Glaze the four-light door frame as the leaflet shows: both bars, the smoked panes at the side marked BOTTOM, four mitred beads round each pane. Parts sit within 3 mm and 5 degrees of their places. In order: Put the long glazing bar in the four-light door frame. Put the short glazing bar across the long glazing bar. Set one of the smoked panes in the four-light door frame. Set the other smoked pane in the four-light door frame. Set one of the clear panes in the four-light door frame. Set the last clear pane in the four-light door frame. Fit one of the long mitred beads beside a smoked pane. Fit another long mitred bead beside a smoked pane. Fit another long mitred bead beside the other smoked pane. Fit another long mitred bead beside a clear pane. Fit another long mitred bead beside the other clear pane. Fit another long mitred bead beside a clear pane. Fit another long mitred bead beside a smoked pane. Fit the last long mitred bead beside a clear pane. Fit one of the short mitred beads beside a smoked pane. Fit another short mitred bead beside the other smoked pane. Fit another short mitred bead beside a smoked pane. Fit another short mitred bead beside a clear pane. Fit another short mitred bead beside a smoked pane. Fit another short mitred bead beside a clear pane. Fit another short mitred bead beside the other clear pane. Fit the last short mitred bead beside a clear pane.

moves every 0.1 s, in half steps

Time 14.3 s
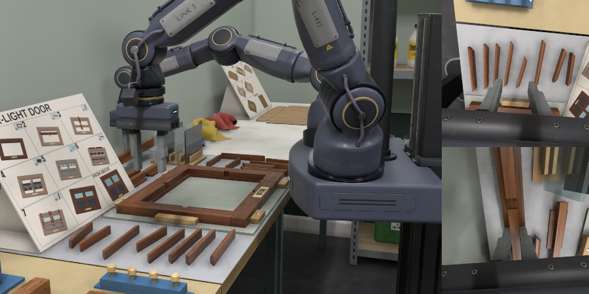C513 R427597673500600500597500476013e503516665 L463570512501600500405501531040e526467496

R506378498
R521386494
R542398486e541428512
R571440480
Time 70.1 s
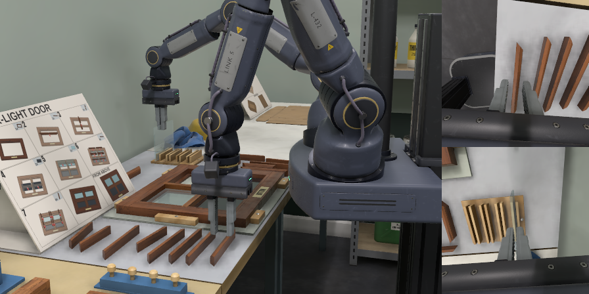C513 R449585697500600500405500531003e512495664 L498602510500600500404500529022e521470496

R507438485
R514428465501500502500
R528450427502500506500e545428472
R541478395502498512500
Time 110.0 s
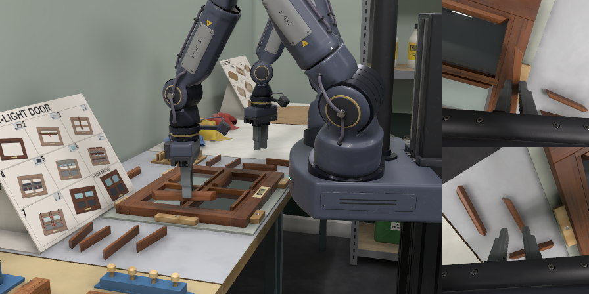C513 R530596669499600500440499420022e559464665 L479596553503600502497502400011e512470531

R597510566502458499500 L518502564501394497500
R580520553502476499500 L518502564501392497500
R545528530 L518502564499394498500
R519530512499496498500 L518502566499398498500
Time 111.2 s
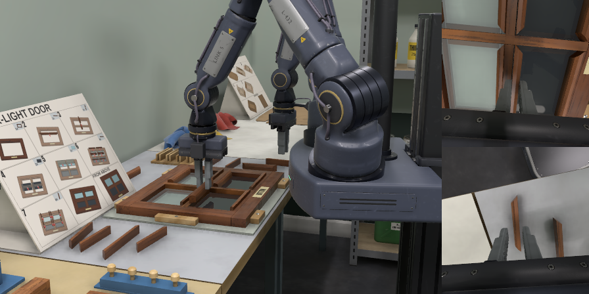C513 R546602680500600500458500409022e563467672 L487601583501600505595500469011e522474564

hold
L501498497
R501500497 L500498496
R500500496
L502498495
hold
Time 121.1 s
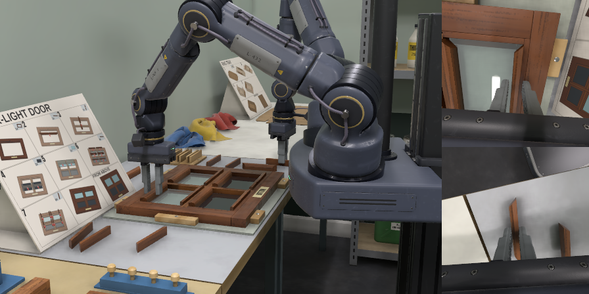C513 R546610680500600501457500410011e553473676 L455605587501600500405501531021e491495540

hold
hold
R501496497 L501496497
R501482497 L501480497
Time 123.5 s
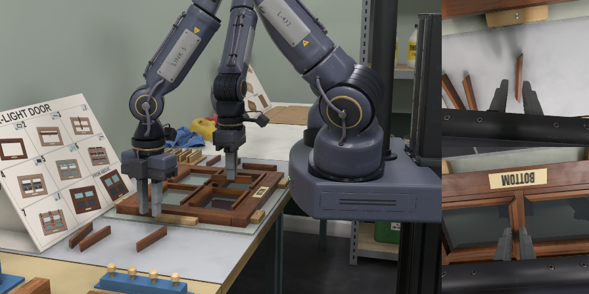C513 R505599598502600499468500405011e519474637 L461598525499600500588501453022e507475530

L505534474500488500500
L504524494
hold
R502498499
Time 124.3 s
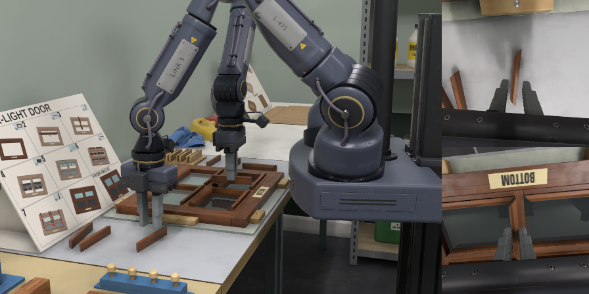C513 R505600598502600499469500405011e518474637 L461604523499600500589500455022e503478528

R504514500 L499534498
R504508500 L499532498
R503504503 L502520499
R504500505 L503506501500500500478
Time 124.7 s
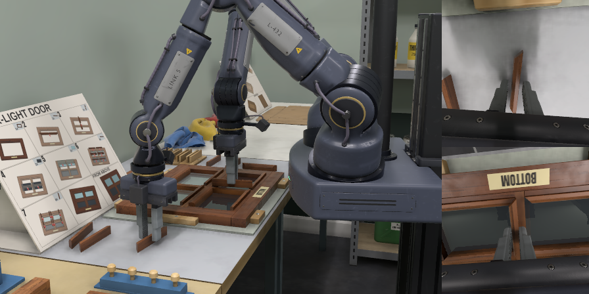C513 R505602598502600499469500405011e517475635 L461610523499600500589501455022e499482528

hold
R503500501499500498500
R503502501 L500498500
R502504499499500496500
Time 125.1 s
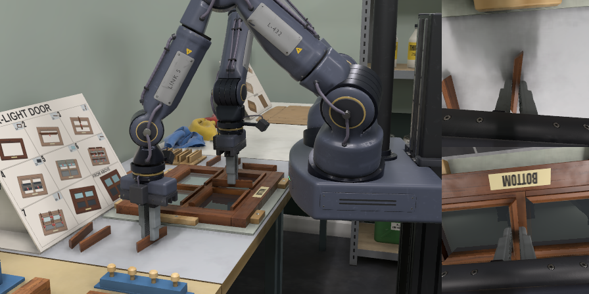C513 R505602598503600499468500405011e517476636 L460610523500600500589500455011e499482528

R500504500
R498504501
R501506502501500504500
R502508499503500507500
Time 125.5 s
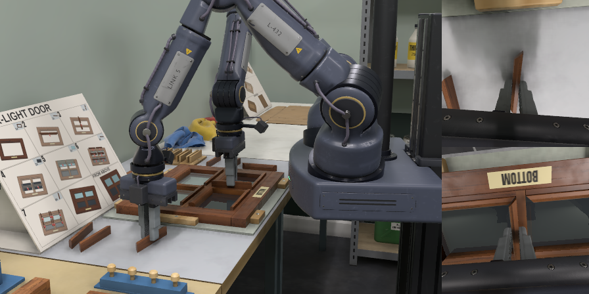C513 R505604599503600499468500405011e516477636 L460610523500600500589500455011e499483528

R504510499503500507500
R504510499502500506500
hold
hold
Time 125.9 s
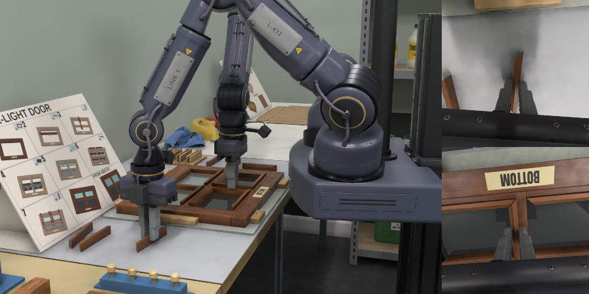C513 R505605598500600500468500405011e515476631 L461610523500600500589500455011e499483528

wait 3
R503500501 L503498503
hold
hold
R503500501
hold
R503500501500498500510
R503500501500498500506
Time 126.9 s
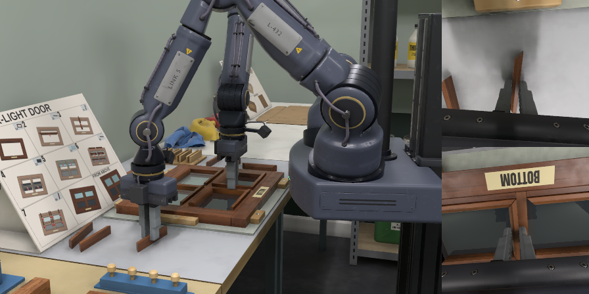C513 R505605598500600500468500405011e515476631 L461610523500600500589500455011e499482529

hold
hold
R502496499 L502496499
R502480499 L502482499
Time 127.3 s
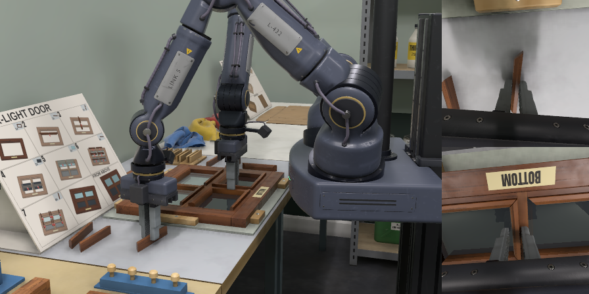C513 R505605598500600500469500405017e516476631 L461610523500600500589500455011e499482529

R504462505500500500505 L503464501
R510450526 L507434508
R518450553 L515418518500506500500
R529466589 L533434537500526500500
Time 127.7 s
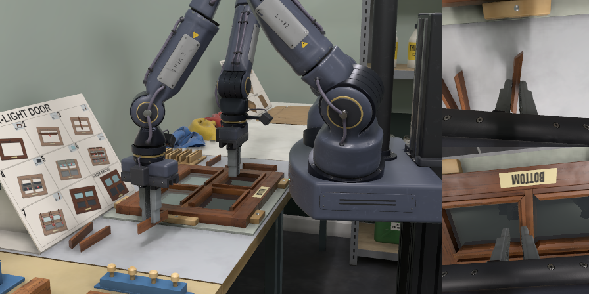C513 R507597603500600500469500405018e524471639 L462598525499600500588501453011e507475529

R539488616 L548470553499550498500
R541502626e564488579 L551494556499564498500
R542502628500498500500e569490576 L548500553499568498500
R542500628 L546502549501570497500
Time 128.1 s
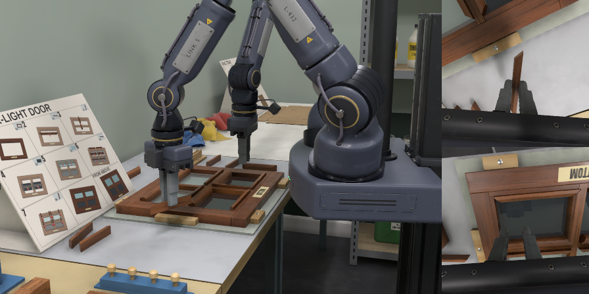C513 R514595628500600500469500405022e538467655 L471595535500600500563500423011e513470530

R544500629 L544500550501570497500
R544502627503498501500 L544500548502570499500
R541504621 L544500548502568499500
R534510607 L545502547501570497500
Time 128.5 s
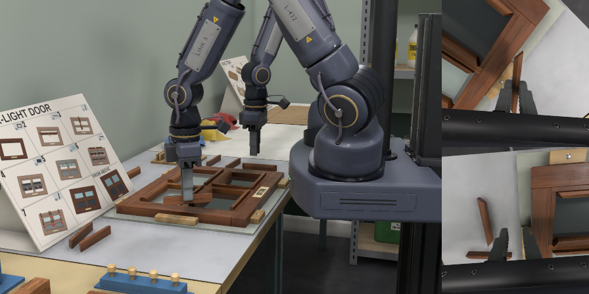C513 R523596654499600500471500404022e553466665 L480595545501600500518500402011e515468531

R527520584 L544502548501568497500
R514528548 L547504551502562499500
R507530519 L547506551502552499500
R501520502500500500500 L538516537500532500500
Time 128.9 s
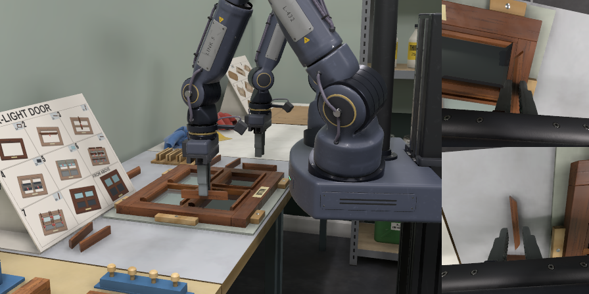C513 R527602666499600500471500404022e552469670 L489596556502600500474500404011e516467534

R501506497 L520522520
L509516507
hold
hold
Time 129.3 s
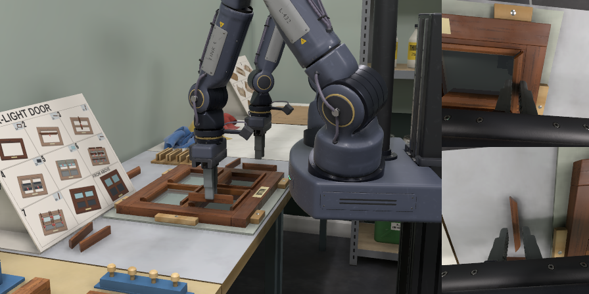C513 R527602666499600500471500404022e551469670 L492599559502600499469500405011e515469538

hold
hold
hold
R501498497
L501500497
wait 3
R501514497 L502506499502500499500
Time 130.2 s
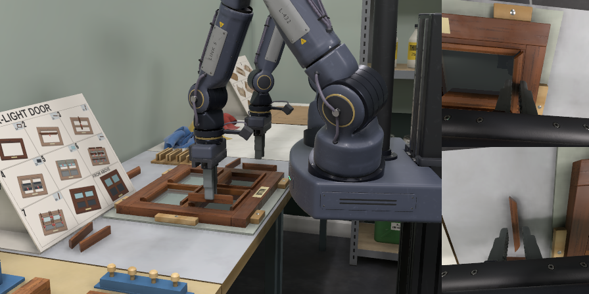C513 R527603665499600500471500404022e551469670 L492599559502600500469500405011e515469538

R499528498 L500514500
R499534498 L501514502502500499500
R500530500 L503508501
R502518499 L505502502
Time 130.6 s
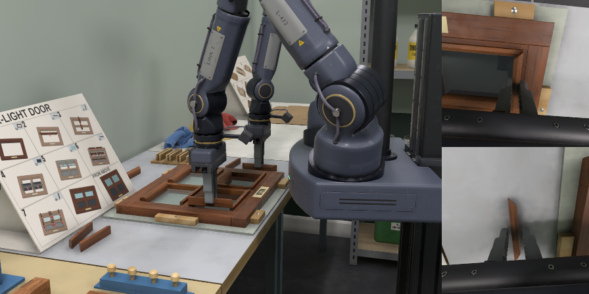C513 R526609665500600500471500404022e543473671 L492602559502600501469501405011e513471538

R502506499500500500478 L505502502
L503500501499500498500
L502500499
L502502499500500496500
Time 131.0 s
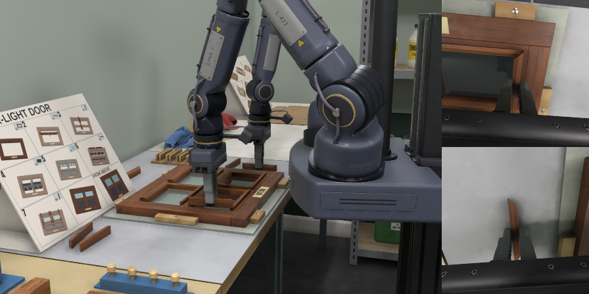C513 R526610666500600500471500404011e541474671 L492602560503600500469501405011e513471539

L502504499
L501504497
L499504498
L499506498501500502500
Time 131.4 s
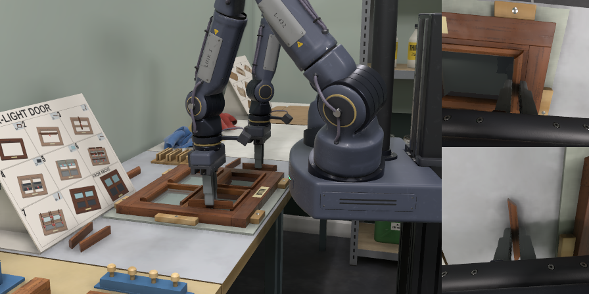C513 R526610666500600500471500404011e541474671 L492603560505600500469502405011e511472539

L502508499502500506500
L504510499503500507500
L503510497503500507500
hold
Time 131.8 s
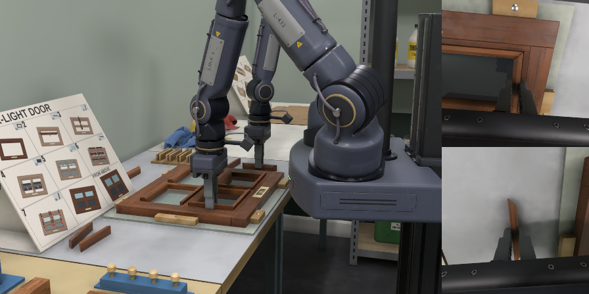C513 R526610666500600500471500404011e541474671 L492605560500600502469502405011e511473540

hold
hold
L502500499500500500510
L502500499500500500506
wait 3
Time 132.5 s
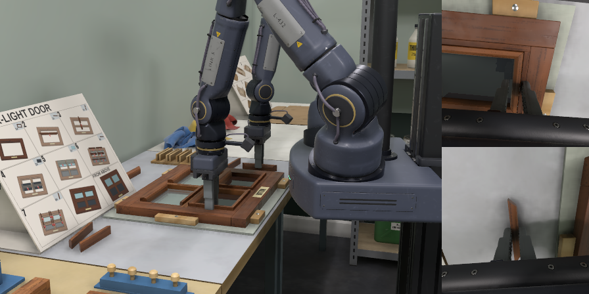C513 R526610666500600500471500404011e541474671 L492605560500600502469502405021e511473541

hold
R501490497 L501488497
R501474497 L501470497
R501446491 L488454490500496500505
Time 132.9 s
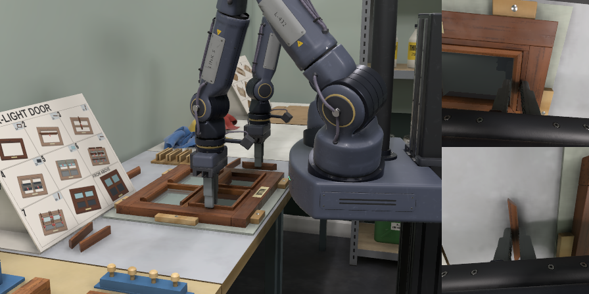C513 R526609665500600500471500404011e544473671 L492604559500600502469502405017e513471539

R497420480 L461448476500488500500
R485424448 L436460460500472500500
R470456402 L419480449500450500500
R460488370499500498500e443502472 L411496446497434499500
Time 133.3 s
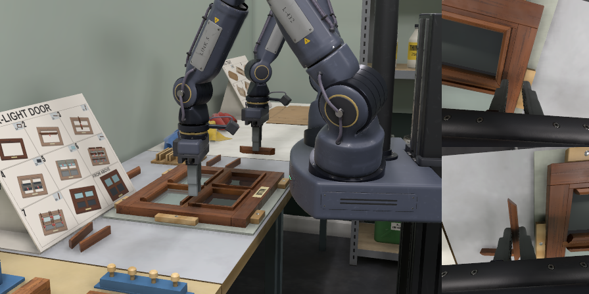C513 R523594655499600500470500404011e555465665 L480595553500600502488502401022e514469531

R458502360e416512470 L414502449497428499500
R457504358499502498500e407516456 L417500450498424501500
R459504357 L420500451501426502500
R457502358497502499500 L420500451501426502500
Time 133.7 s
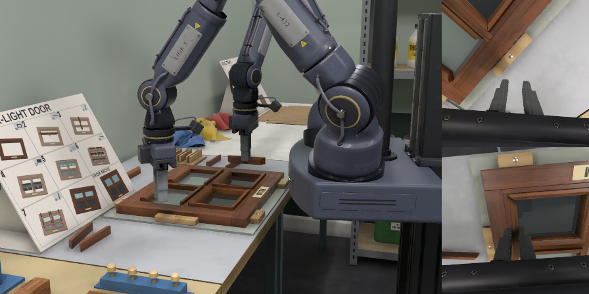C513 R514595627501600501470501405011e537468656 L462595543500600501539501408022e508474531

R457502358 L420500451498426501500
R461502369497502499500 L420502451498428501500
R466504380 L417500450498426501500
R472510410 L416504448500434500500
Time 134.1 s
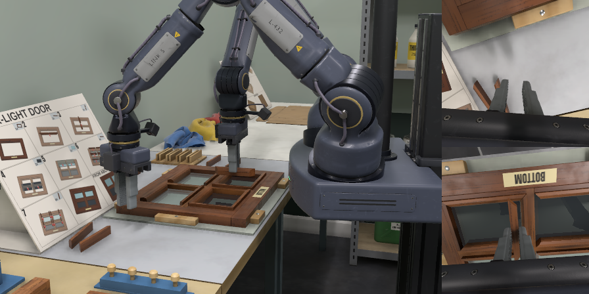C513 R505596600502600500469500405011e522472640 L445596533500600500581500441022e501481533

R485520450 L418512452500452500500
R494520479 L433524459501470502500
R498512494 L464534477499486503500
L489530493
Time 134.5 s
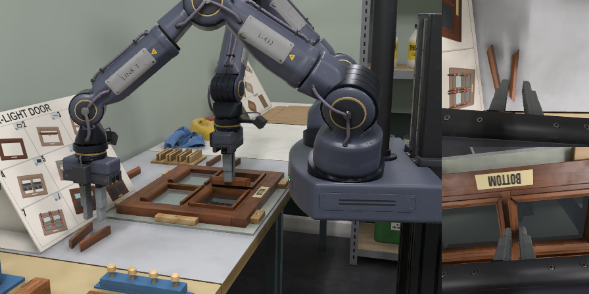C513 R503599593502600499469500405011e517475633 L432600524500600500593500463022e492492531

hold
R503498501 L503502501
hold
hold
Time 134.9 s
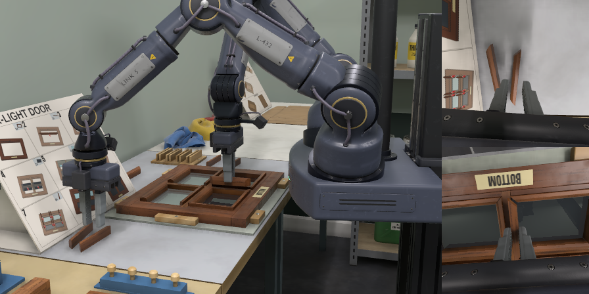C513 R503599593502600499469500405011e517475633 L431603525499600500593501463022e492493531

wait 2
L503498501
R503500503
Re495506508
hold
R502498499
